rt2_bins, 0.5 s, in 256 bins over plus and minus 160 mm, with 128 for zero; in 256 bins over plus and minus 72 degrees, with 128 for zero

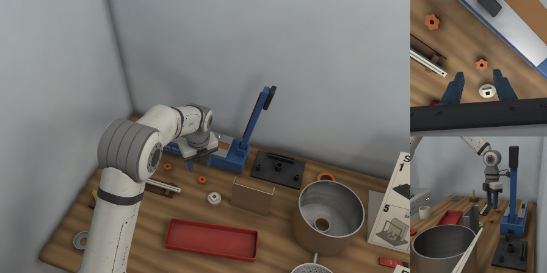R 628 -45 94, 0 0 -100, 65 -76 0, 47. Camera -16 -270 1062, 61 19 -77, 29 -96 -1

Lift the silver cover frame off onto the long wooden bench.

0 172 151 157 128 128 141 42
